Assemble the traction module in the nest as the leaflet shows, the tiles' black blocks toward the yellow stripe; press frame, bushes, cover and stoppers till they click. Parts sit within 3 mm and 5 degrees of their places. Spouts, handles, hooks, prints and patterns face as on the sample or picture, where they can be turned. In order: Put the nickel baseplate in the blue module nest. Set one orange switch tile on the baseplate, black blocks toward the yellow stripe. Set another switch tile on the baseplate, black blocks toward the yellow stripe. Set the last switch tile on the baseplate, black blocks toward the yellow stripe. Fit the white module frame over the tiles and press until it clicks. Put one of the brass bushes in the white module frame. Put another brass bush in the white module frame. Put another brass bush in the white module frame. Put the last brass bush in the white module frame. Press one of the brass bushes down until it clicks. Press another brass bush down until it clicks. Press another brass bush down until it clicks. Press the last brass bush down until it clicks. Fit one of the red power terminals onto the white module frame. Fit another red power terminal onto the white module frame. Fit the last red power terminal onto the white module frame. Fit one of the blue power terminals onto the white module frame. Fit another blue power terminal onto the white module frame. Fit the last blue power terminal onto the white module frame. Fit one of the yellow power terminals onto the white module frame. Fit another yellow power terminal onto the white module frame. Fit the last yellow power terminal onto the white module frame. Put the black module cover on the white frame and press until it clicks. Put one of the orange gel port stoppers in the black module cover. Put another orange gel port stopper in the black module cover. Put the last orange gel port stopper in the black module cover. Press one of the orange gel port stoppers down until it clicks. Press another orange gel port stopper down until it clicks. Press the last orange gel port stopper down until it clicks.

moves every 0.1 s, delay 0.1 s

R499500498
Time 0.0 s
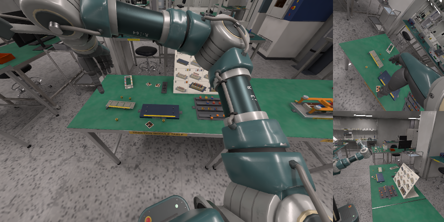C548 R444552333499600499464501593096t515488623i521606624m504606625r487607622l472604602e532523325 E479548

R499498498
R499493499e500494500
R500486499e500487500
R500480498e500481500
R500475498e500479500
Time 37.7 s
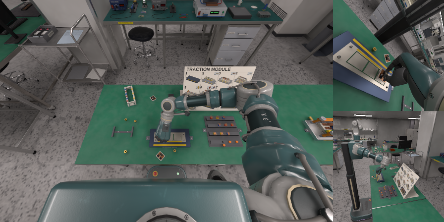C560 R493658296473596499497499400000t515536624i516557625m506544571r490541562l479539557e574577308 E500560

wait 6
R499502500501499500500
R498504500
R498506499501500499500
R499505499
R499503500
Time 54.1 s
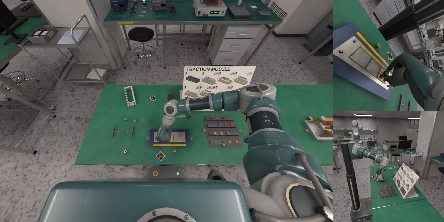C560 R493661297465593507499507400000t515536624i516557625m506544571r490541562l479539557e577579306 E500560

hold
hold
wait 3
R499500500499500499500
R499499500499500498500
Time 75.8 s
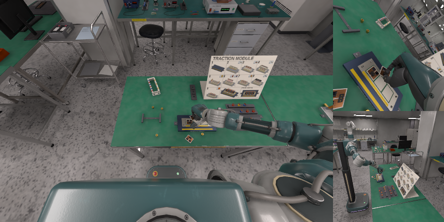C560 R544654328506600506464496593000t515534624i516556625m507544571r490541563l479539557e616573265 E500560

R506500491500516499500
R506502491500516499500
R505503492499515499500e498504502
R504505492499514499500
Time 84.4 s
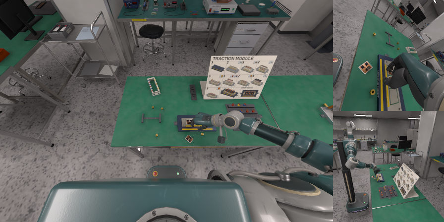C560 R543656312493600504408491538012t515528624i516565626m507544574r490541566l479539559e620576248 E500560

R495499493500480500500
R495500492500480500500
R496499493500480500500
R496499493500481500500
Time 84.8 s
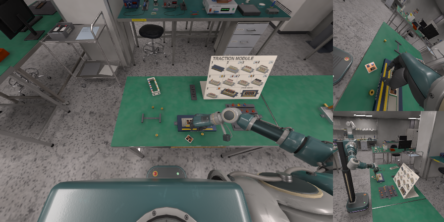C560 R542656309491600502401491511012t515528624i516565626m507544574r490541566l479539559e618579251 E500560

R496500494500481500500
R495500493500481500500
R496500493500480499500
R496499493499480499500
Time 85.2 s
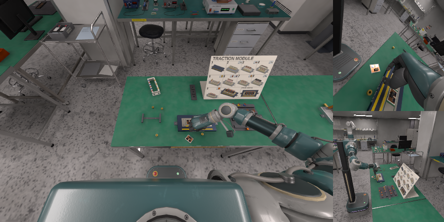C560 R540656306490600500402491484012t515528624i516565626m507544574r490541566l479539559e615583255 E500560

R496500493499481499500
R495500493500481500500
R495500493500481500500
R496500494500481500500
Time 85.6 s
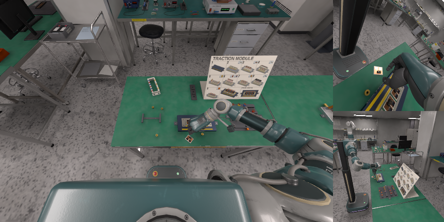C560 R539656303491600496412491454012t515528624i516565626m507544574r490541566l479539559e611588261 E500560

R496501494500482499500
R496501494500483499500
R496503494500484499500
R496506494500486500500
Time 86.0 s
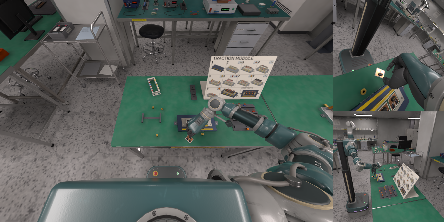C560 R538656301493600495424491436012t515528624i516565626m507544574r490541566l479539559e609590265 E500560

R498512496500490500500
R498515497500495500500
R499512498
hold
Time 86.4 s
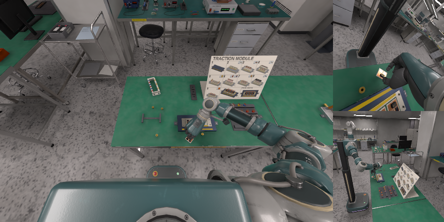C560 R537660300494600493434491425012t515528624i516565626m507544574r490541566l479539559e606593267 E500560

hold
hold
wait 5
R497506500
R496511500
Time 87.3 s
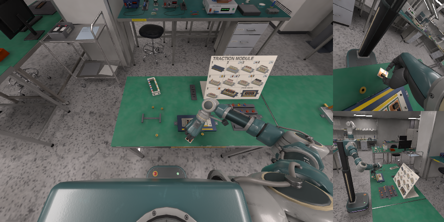C560 R537662300494600493434491425012t515528624i516565626m507544574r490541566l479539559e605594267 E500560

R496513499499501499500
R498511499
R499507499500500500500
hold
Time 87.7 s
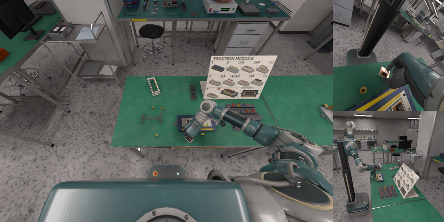C560 R536666300494600492434491426012t515528624i516565626m507544574r490541566l479539559e603596268 E500560

hold
Rt500502500i500497500
Rt500505500i500495500
Ri500494500
Rt500504500i501494500
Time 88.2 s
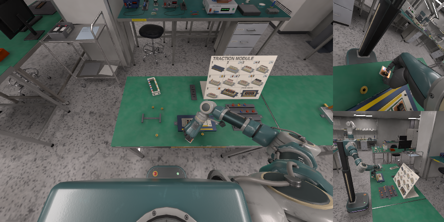C560 R536667300494600493434491425008t515530624i516563626m507544574r490541566l479539559e603596268 E500560

Rt500504500i501494500
Rt500504500i501494500
Rt500504500i501494499
Rt500502499i500496498m500500499
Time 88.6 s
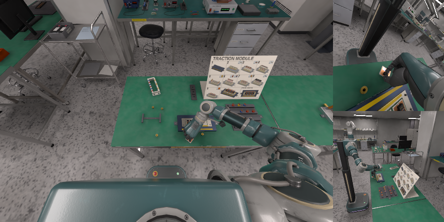C560 R536667300494600493434491425001t515534624i516556626m507544574r490541566l479539559e603596268 E500560

Rm500500498r500500498l500500499
Rm500500497l500500498
Ri500498499r500500498
hold
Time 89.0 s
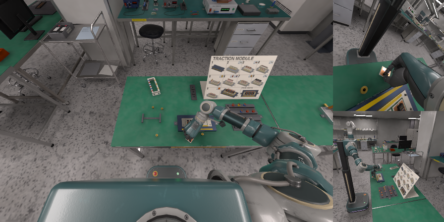C560 R536667300494600493434491425001t515534624i516555625m507544571r491541564l478539558e603596268 E500560

hold
R499494499
R499488499e505492501
R500478500501502500500
R500472501500504500500
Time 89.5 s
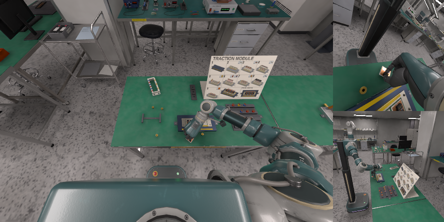C560 R536664300494600493434491426001t515534624i516556625m507544571r491541563l478539557e605594268 E500560

R502475502500508500500
R504484503500513500500
R506492503501516500500
R506495504501517500500
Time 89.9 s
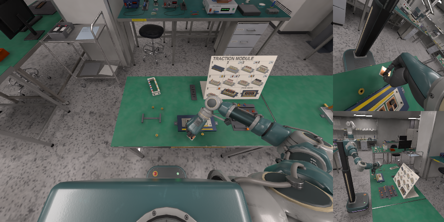C560 R537656301493600494426491433001t515534624i516556625m507544571r491541563l478539557e608590266 E500560

R505497505501518500500
R505498505501519500500
R506500505501519500500
R506500505501520500500
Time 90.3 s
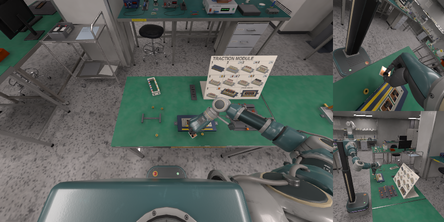C560 R540654303492600497412492454001t515534624i516556625m507544571r491541563l478539557e612586260 E500560

R506500505501520500500
R506499505501520500500
R506499505501519499500
R505499505501519499500
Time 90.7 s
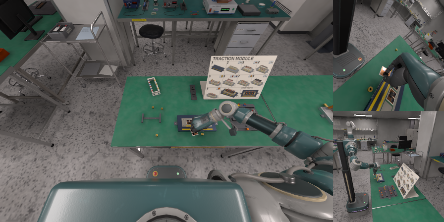C560 R543655306492600500402492480001t515534624i516556625m507544571r491541563l478539557e616582254 E500560

R505500505501519499500
R505499505501519500500
R505500504501518500500
R505499504501517500500
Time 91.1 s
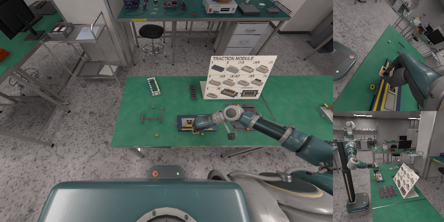C560 R546654309494600504401494510001t515534624i516556625m507544571r491541563l478539557e619576249 E500560

R504500504501515499500
R504499504501513499500
R502500503500512499500
R503500502500512500500
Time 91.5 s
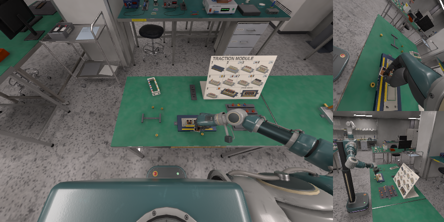C560 R548655311495600505404494528001t515534624i516556625m507544571r491541563l478539557e620574247 E500560

R503500502500512500500
R503499502501511499500
R502499503501511499500
R502499503500511499500
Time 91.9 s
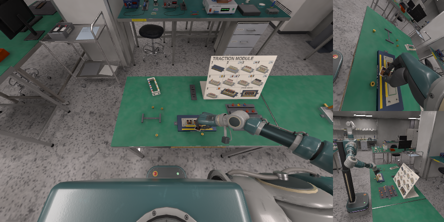C560 R550655312497600507411495545001t515534624i516556625m507544571r491541563l478539557e621572245 E500560

R502499503500511500500
R502499503500511500500
R503500502500511499500
R503500502500511499500
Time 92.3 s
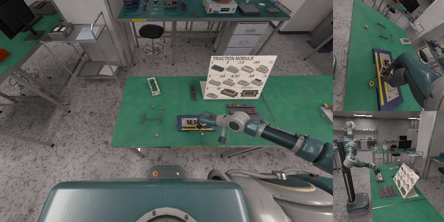C560 R551654314498600507418495557001t515534624i516556625m507544571r491541563l478539557e621571245 E500560

R502499503501511499500e501498498
R502499503501511499500
R502499503500511499500
R503500502500511500500
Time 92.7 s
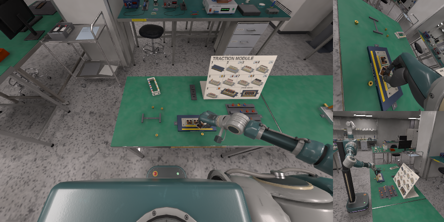C560 R553654315501600507428495569001t515534624i516556625m507544571r491541563l478539557e621571244 E500560

R503500502500511500500
R502500502500511499500
R502499503500511499500
R503499503500511499500
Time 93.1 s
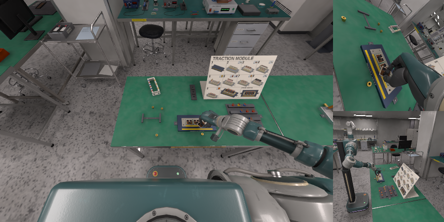C560 R554654317502600507440496580001t515534624i516556625m507544571r491541563l478539557e621573242 E500560

R503500503500511499500
R502500503500511499500
R502500502500511500500
R503499502500511500500
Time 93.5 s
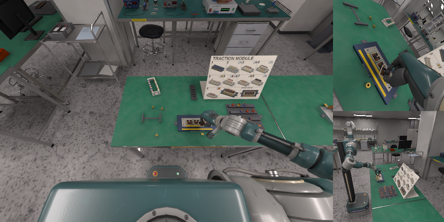C560 R556654318504600506453497588001t515534624i516556625m507544571r491541563l478539557e620576241 E500560

R503499503500511499500
R503499503500511499500
R503500503500511499500
R503501503500512499500
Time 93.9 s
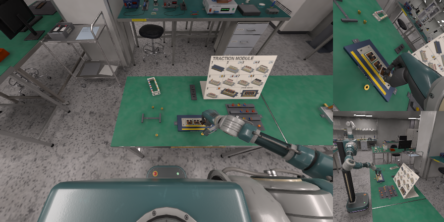C560 R558654320506600505469497595001t515534624i516556625m507544571r491541563l478539557e619580240 E500560

R503501504500512499500
R503501504500512499500
R503503503500513499500
R503505503500513500500e495511501
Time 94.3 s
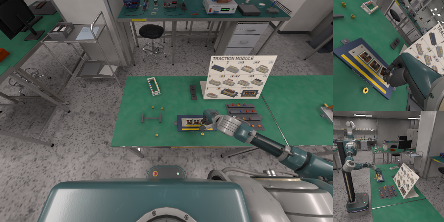C560 R559655321507600504485497599001t515534624i516556625m507544571r491541563l478539557e616586240 E500560

R502509502500510500500
R501511502500506499500
R500508500
R500503499
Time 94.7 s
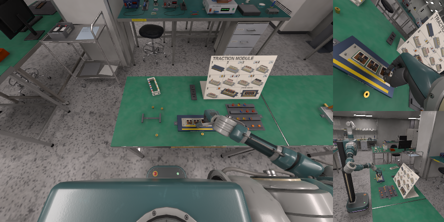C560 R560659323508600503498498600001t515534624i516556625m507544571r491541563l478539557e614590240 E500560

R499500499500500500500
hold
hold
R499499499
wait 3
R499501499500501500500
R499502500499502501500
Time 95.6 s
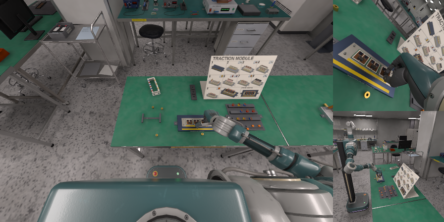C560 R561659323508600502498498600001t515534624i516556625m507544571r491541563l478539557e614591240 E500560

R499504500499502501500
R499504500
R499503500500501500500
R498501501
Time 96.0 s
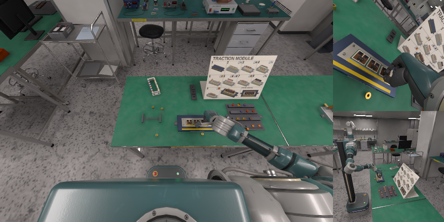C560 R561661323507600501500499600001t515534624i516556625m507544571r491541563l478539557e614592240 E500560

hold
R497500501
R499500500502500502500
R500501499504500505500
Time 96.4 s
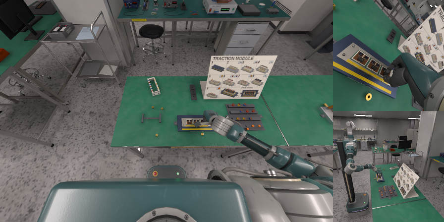C560 R560661323507600501501499600001t515534624i516556625m507544571r491541563l478539557e613593240 E500560

R501502497505500506500i500498500m500500499r499500499l501500499
R501502497505500506500
Rt500503499
R500500498
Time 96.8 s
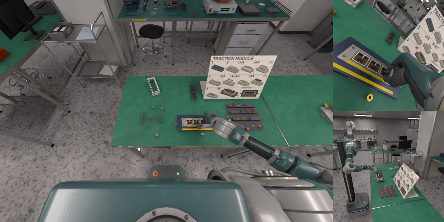C560 R560662323500600507501493600001t515534624i516555626m507544571r490540563l479539557e614591237 E500560

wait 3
Rt500502500i500499500
Rt500501500i500501500
Rt500499500
Rt500498500i500502500
Rt500497500i500503500
Rt500497500i499504500
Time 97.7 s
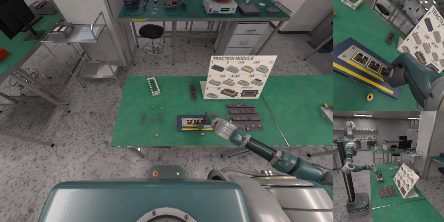C560 R561662323498600508502492600002t515533624i516556626m507544570r490540563l479539557e615590237 E500560

Rt500494500i498510500m500500502r500500501l500500501
Rt500496500i498511499r500500502l500500502
Rt500499500i499509499m500500502
Ri500502500m499500502r500500502l500500502
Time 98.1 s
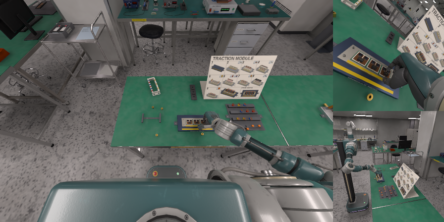C560 R561662323498600508502492600012t515528624i515565625m507544572r490540564l479539558e615590237 E500560

Ri500498500
hold
Ri500498500m500500501
Rt501500500
hold
R499496499
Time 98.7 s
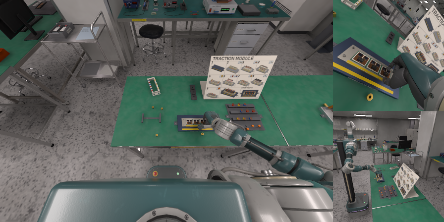C560 R561662323498600508502492600012t515528624i515567625m506543574r490540566l478539560e615590237 E500560

R499491499
R500486499
R500484500
R499487499t499500500
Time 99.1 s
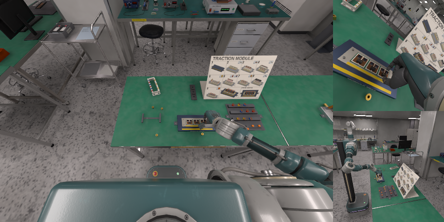C560 R561658323498600508502492600012t515528624i515566625m506543574r490540566l478539560e616588237 E500560

R499493499
hold
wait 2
B503500500
B511501500
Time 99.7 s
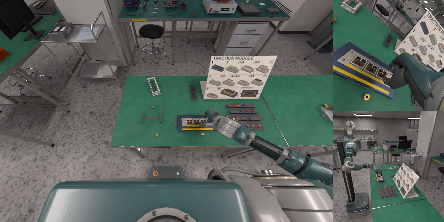C560 R561656323498600508502492600012t515528624i515566625m506543574r490540566l478539560e617586237 E500560

B523503500
B535504500
R498501503500500500500 B545505501
B552506501
